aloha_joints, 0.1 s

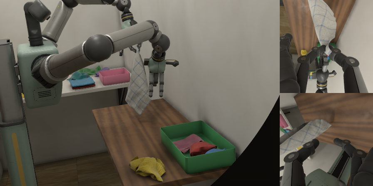R joints 128 58 -117 98 -61 47 -113, 539 -228 256, 1 61 -79, -23 -77 -60, 32, tips 0 -26 145, 23 102 129, 0 24 146, -23 102 129. L joints 146 12 -119 90 -49 51 5, 525 -38 374, 10 -29 -95, 99 6 9, 0, tips 0 8 146, 23 -78 145, 0 -6 149, -23 -87 141. Torso joints 648. Base. Camera -3 -1859 686, 27 92 -27, 95 -30 -9
[2.556, 0.213, -2.070, 1.574, -0.857, 0.889, 0.092, 0.00, 0.000, 0.008, 0.146, 0.023, -0.078, 0.145, 0.000, -0.006, 0.149, -0.023, -0.087, 0.141, 2.228, 1.014, -2.041, 1.717, -1.072, 0.816, -1.975, 0.25, 0.000, -0.026, 0.145, 0.023, 0.102, 0.129, 0.000, 0.024, 0.146, -0.023, 0.102, 0.129, 0.648, 0.000, 0.000, 0.000]

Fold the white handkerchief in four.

[2.556, 0.213, -2.070, 1.574, -0.857, 0.890, 0.092, 0.00, 0.000, -0.003, 0.141, 0.023, -0.078, 0.145, 0.000, 0.012, 0.140, -0.023, -0.087, 0.141, 2.211, 1.029, -2.032, 1.692, -1.082, 0.844, -1.915, 0.26, 0.000, -0.026, 0.145, 0.023, 0.102, 0.129, 0.000, 0.025, 0.146, -0.023, 0.102, 0.130, 0.648, 0.000, 0.000, 0.000]
